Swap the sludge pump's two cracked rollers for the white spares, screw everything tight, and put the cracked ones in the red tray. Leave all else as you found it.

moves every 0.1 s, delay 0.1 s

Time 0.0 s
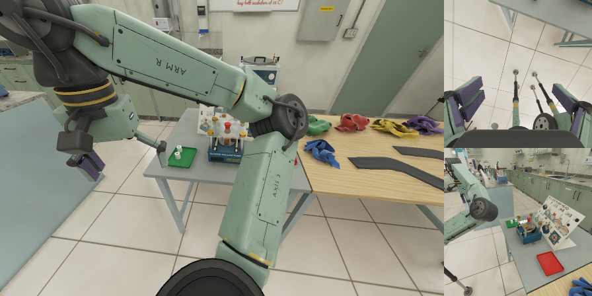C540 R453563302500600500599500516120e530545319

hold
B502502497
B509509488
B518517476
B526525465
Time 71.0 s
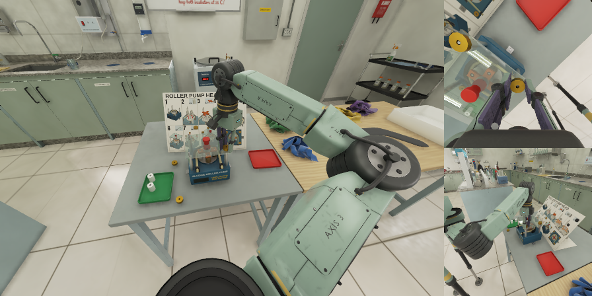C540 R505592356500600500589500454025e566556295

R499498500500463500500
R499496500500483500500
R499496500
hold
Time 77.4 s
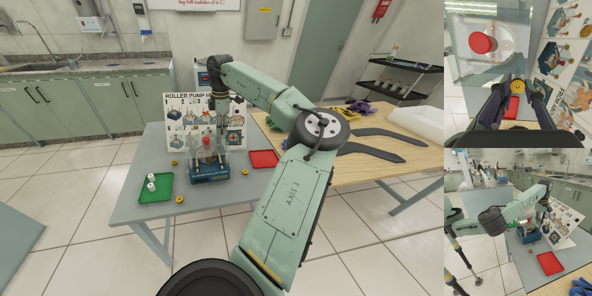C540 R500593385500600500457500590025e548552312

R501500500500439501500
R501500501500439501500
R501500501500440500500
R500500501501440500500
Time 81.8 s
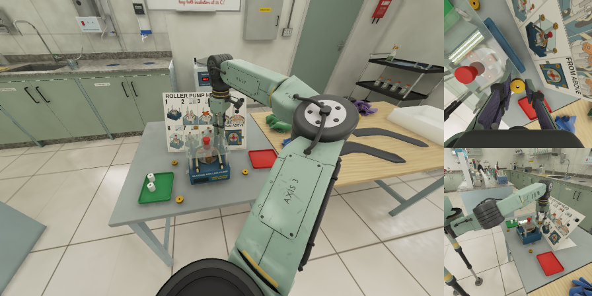C540 R500593385500600500539500592026e546544308

R500500500500442500500
R500500500500439500492
R500500500500439500500
R500500500500440501500
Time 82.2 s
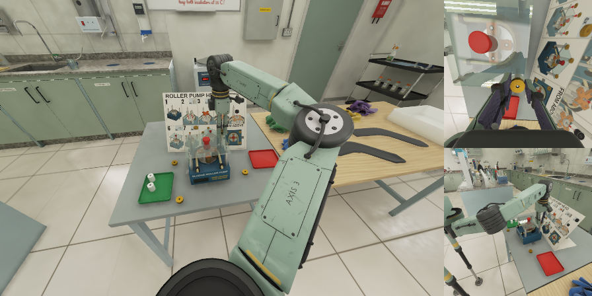C540 R500593385500600500457500590025e548549310

R500500500500439500500
R500500500500439500504
R500500500500439500500
R500500500500439500500
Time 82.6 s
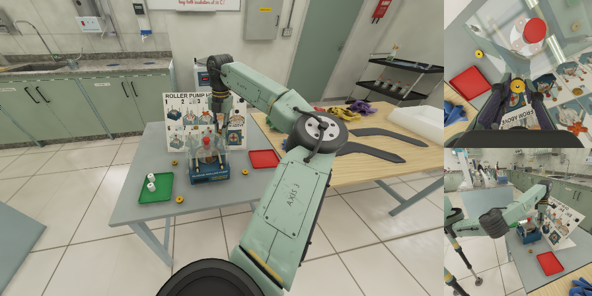C540 R500593385500600500403500522025e549554312

R500500501500439500500
R500500501500439500500
R500500501500440500500e499501501
R500500501500438501500
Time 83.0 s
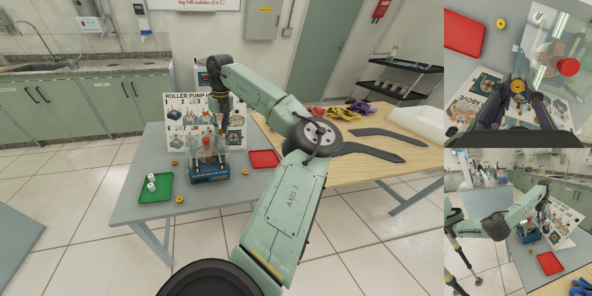C540 R500593385500600500422500438025e549557313

R500500501500439501500
R500500501500439500500e499499501
R500500501500438500500e499493498
R500500501500439501500
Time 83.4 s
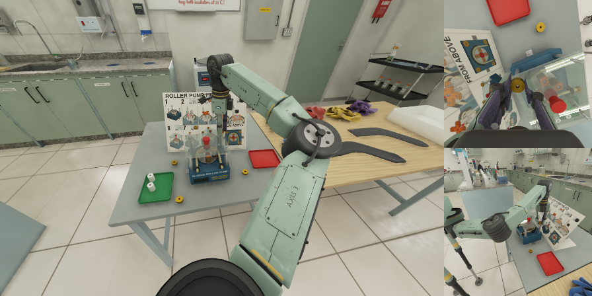C540 R500593385500600500489500401025e549557313

R499500501499440501500
R499500501500440500500e499497500
R499500501500439500500
R499500501500443500510
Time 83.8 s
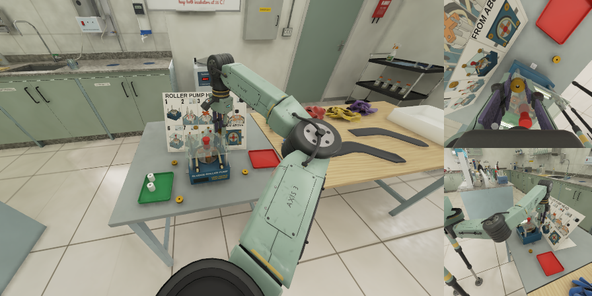C540 R500593385500600500578500437025e549557313

R499500501500462500509
R499500500500483500500
R500500500500495500500
R500500500
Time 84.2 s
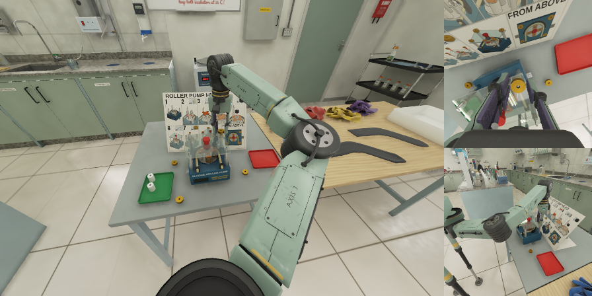C540 R500593385500600500598500479034e549558314

hold
hold
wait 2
R500500500500525500500e500493497
R500500500500550500500
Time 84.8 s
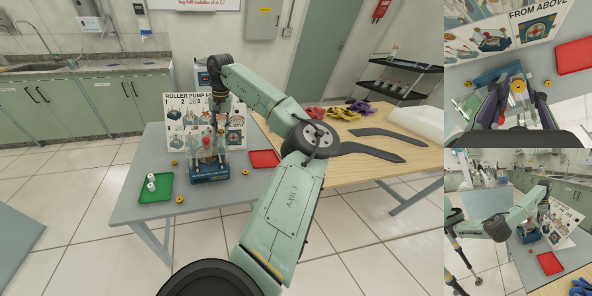C540 R500593385500600500597500476034e549557313

R500500500500560500500
R500500500500561500500
R500500500500561500500
R500500500500561500500
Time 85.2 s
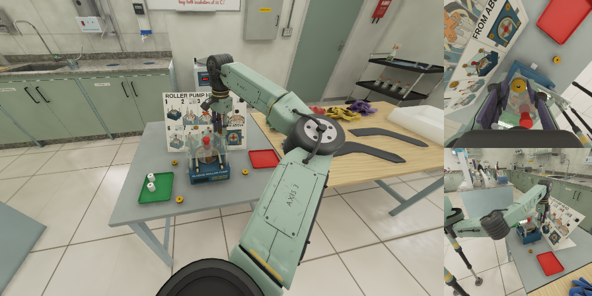C540 R500593385500600500543500410034e548553312

R500500500500560500500
R501500500500561500500
R501499500500560500500
R500499500500561500500
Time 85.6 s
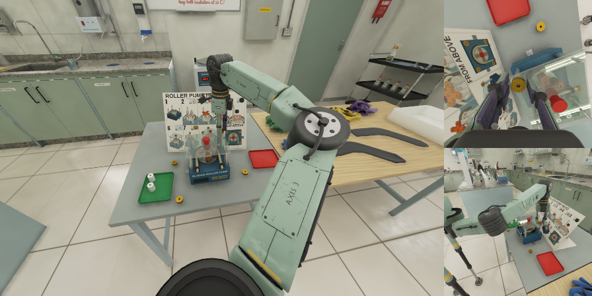C540 R500593385500600500456500410034e548548310

R500500500500560500500e500496498
R500500500500561500500
R500501500500561500500e501502500
R500500500500561499500e500502501
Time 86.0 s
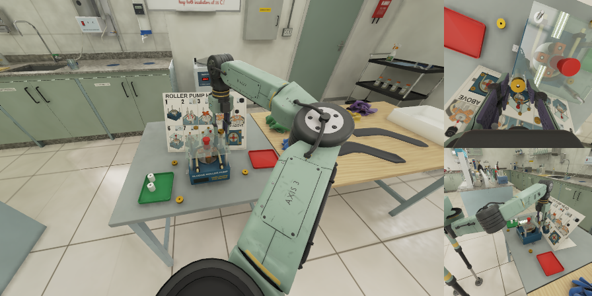C540 R500593385500600500402500478034e547546309

R500500500500560499500e500502501
R499499500500561500500e500501501
R499500500500562500500
R500500500500562500500e500500500
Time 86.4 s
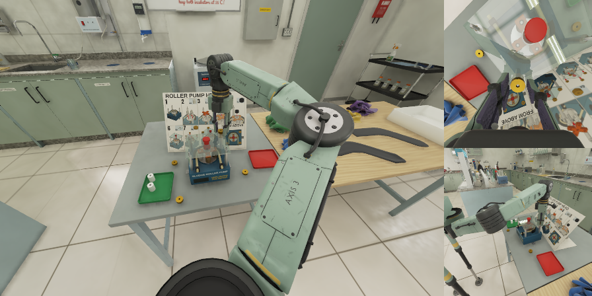C540 R500593385500600500422500562034e547546310

R500500500500561499500e501501499
R501501500500561500500e501503501
R500500500500561500500e501501500
R500500500500556500485
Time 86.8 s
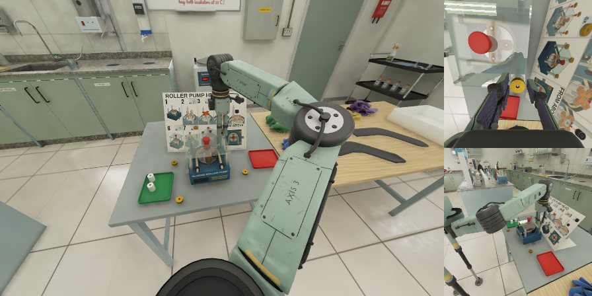C540 R500593385500600500501500600034e548547310

R500499500500536500500
R500500500500511500500
R500500500500480500500
R500500500500453500500
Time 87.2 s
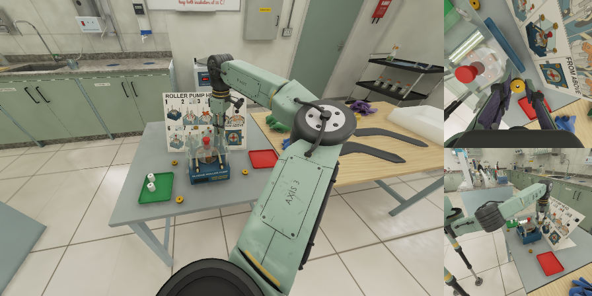C540 R500593385500600500539500592026e547546309

R500500500500441500500
R500500500500439500492
R500500500500439500500
R500500500500439500500
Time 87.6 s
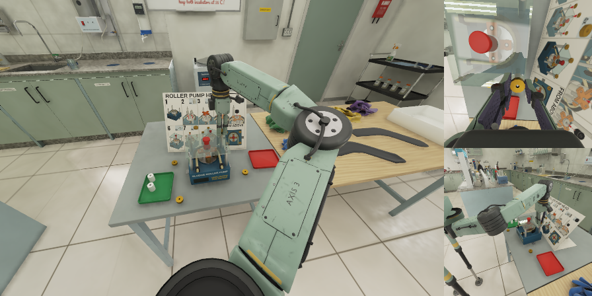C540 R500593385500600500457500590025e548551311

R500500500500439500500
R500500500500440500504
R500500500500440500500
R500500500500440500500e501513505
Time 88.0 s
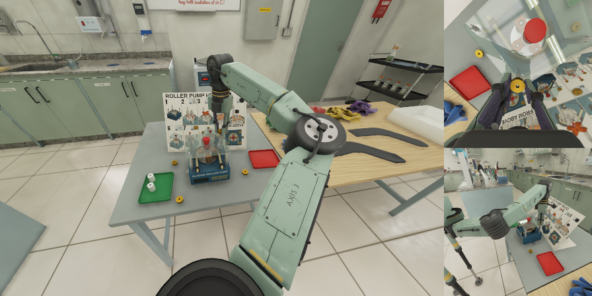C540 R500593385500600500403500523025e549555313

R500500500500439500500e500504502
R500500501500439500500e499497499
R500500501500440501500
R500500501500439501500
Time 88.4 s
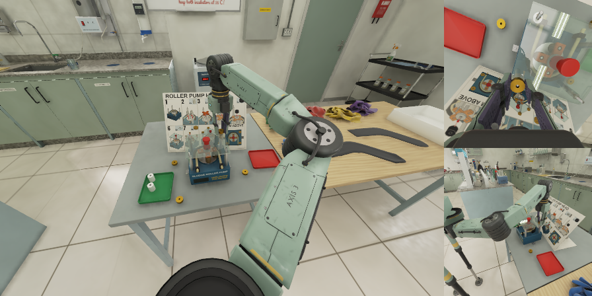C540 R500592385500600500422500438025e549557313

R500500501500439500500e500497499
R500500501500440500500
R500500501500439500500
R500500501500440500500e499500501
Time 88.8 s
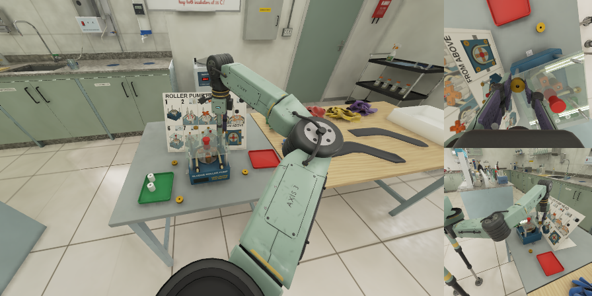C540 R500593385500600500501500400025e549558314

R500500501500440501500e499494499
R499500501499440501500
R499500501500440500500
R499500501500443500500e499497499
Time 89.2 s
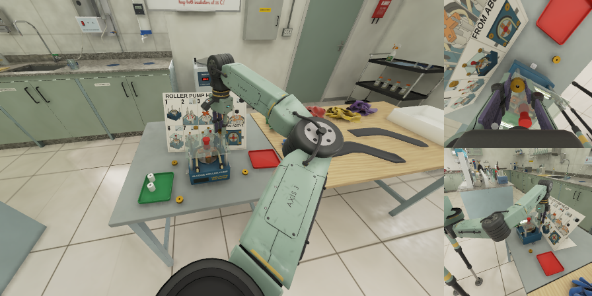C540 R500592385500600500571500430025e549557313

R499500501500462500500
R499500501500487500510e499493498
R499500501500520500509
R499500501500547500500
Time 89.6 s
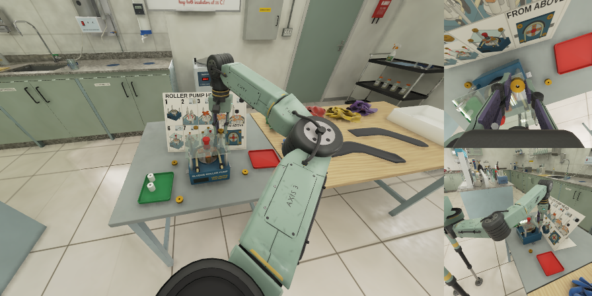C540 R500593385500600500596500473027e548555313

R500500500500558500500
R500500500500561500500
R500500499500562500500
R501500500500561500500
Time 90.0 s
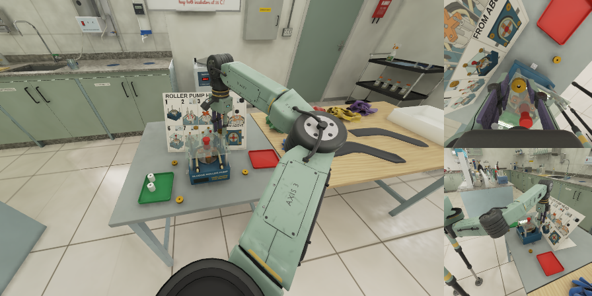C540 R500593385500600499543500410034e548551311

R500499500500560500500
R500500500500560500500
R500500500500562499500e499496498
R500500500500561499500
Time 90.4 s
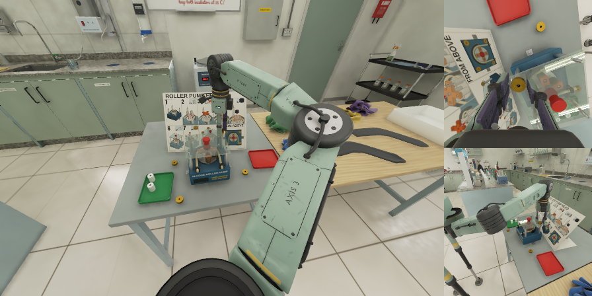C540 R500593385500600500457500410034e547547310

R500500500500561500500e500501500
R500499500500560500500e501501500
R500500500500560500500
R500500500500561499500e500500500
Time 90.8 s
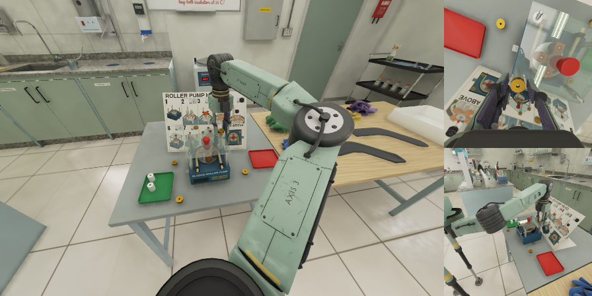C540 R500592385500600499403499477034e547546309

R500500500500561499500
R500501500500562500500e501504501
R500500500500561500500e501502500
R500500500500562500500e502503500
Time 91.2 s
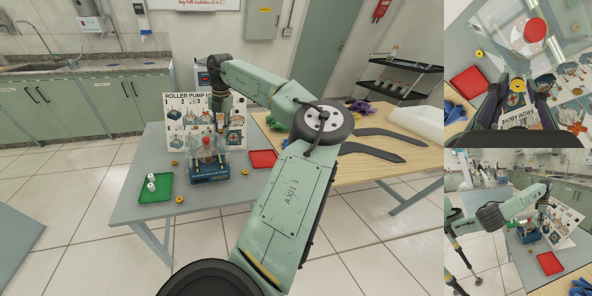C540 R500592385500600500422500563034e547547310

R500499500500560499500e500501501
R500500500500560499500
R500500500500561500500e500500500
R500500500500557500485
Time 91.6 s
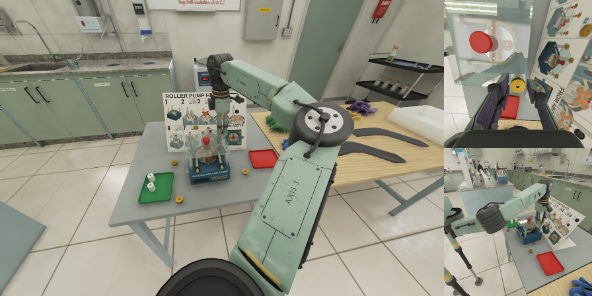C540 R500592385500600500501500600034e547546309

R500501500500537500500e500500500
R500500500500517500500
hold
hold
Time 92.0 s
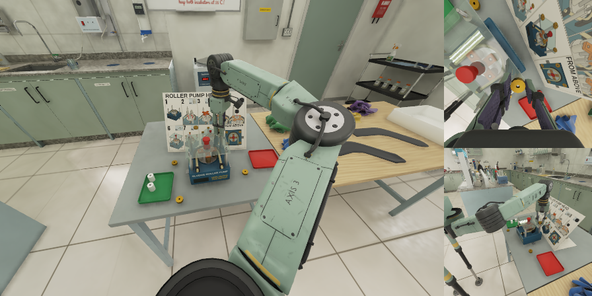C540 R500592385500600500545500589026e547546309

R500500500500475500500
R500500500500450500492
R500500500500440500500
R500500500500439500500
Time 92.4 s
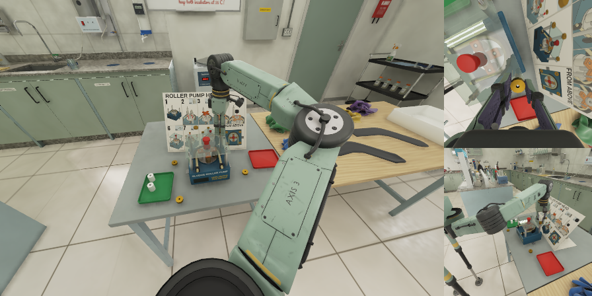C540 R500592385500600500500500600025e548549310

R500500500500439500500
R500500500500439500500
R500500500500440500500
R500500500500440501500
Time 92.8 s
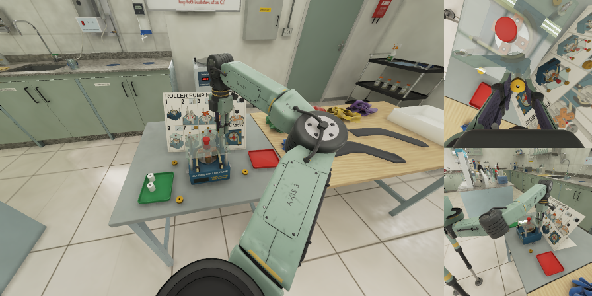C540 R500592385500600500429500570025e548553312

R500500500500440501500
R500500500500439500500
R500500500500439500500e500500500
R500500501500438501500
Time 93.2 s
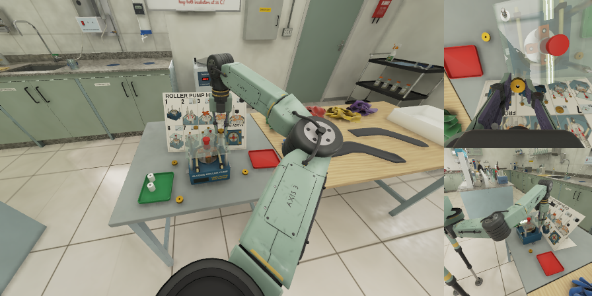C540 R500592385500600500403500477025e549556313

R500500501500440501500
R500500501500439500500e500499499
R500500501500440500500e500494497
R500500501500440501500
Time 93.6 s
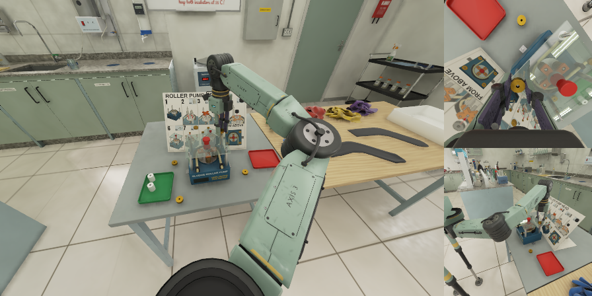C540 R500592385500600500457500410025e549556313

R500500501500440501504
R500500501500439500500e500498499
R500500501500438500500
R500500501500439500500
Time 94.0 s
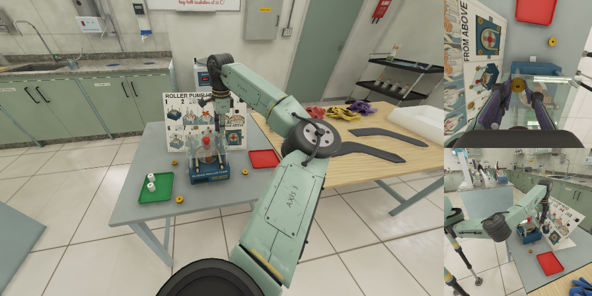C540 R500592385500600500543500410025e549557313

R500500501500439500500e500499499
R499499500500443501500e499492498
R499497500500463501500
R500496501500484500500
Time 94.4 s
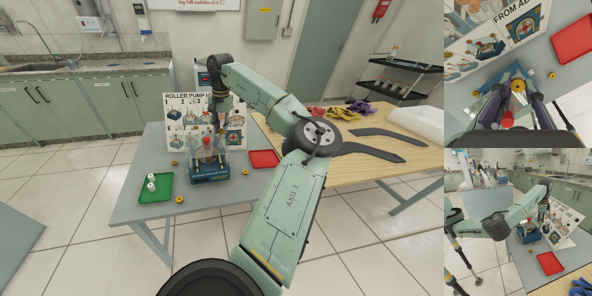C540 R500592385500600500596500472025e549556313

R500497500
hold
R500499500
R500499500500500500500
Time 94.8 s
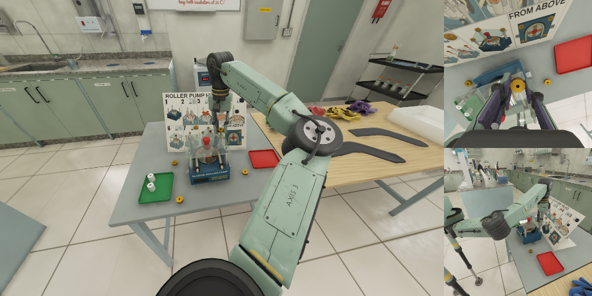C540 R500591385500600500598500479025e548555313

R500498500
R500491500500502500500
R501485500500508500500
R509486498500526500500
